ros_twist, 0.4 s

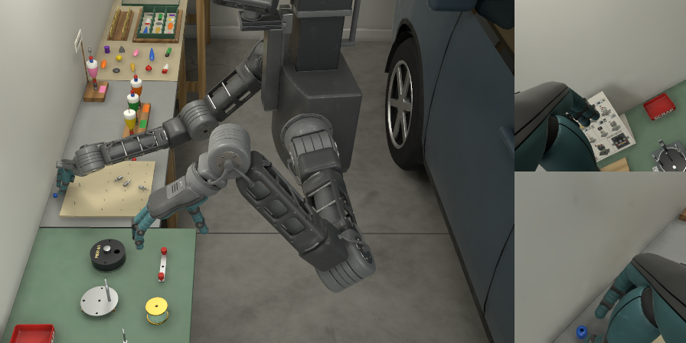R 734 -207 37, 43 11 -89, 23 -97 0, 11, tips 15 28 125, 15 65 125, 6 44 75, -10 40 66. L 382 529 552, 0 0 -100, -100 0 0, 96, tips 15 12 123, 21 -106 124, 4 -106 125, -13 -107 122. Base. Camera 375 1339 1389, -14 -75 -65, -99 15 4

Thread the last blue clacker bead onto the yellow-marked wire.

right_twist: {linear: {x: 0.033, y: 0.005, z: -0.046}, angular: {x: 0.00, y: 0.00, z: 0.00}}
right_gripper: {position: 0.011}
right_thumb: {thumb_x: 0.000, thumb_y: 0.000, thumb_z: 0.000}
right_index: {index_x: 0.000, index_y: 0.000, index_z: 0.000}
right_middle: {middle_x: 0.000, middle_y: 0.000, middle_z: 0.000}
right_ring: {ring_x: 0.000, ring_y: 0.000, ring_z: 0.000}
left_twist: {linear: {x: 0.000, y: 0.000, z: 0.000}, angular: {x: 0.00, y: 0.00, z: 0.00}}
left_gripper: {position: 0.096}
left_thumb: {thumb_x: 0.000, thumb_y: 0.000, thumb_z: 0.000}
left_index: {index_x: 0.000, index_y: 0.000, index_z: 0.000}
left_middle: {middle_x: 0.000, middle_y: 0.000, middle_z: 0.000}
left_ring: {ring_x: 0.000, ring_y: 0.000, ring_z: 0.000}
cmd_vel: {linear: {x: 0.000, y: 0.000}, angular: {z: 0.000}}
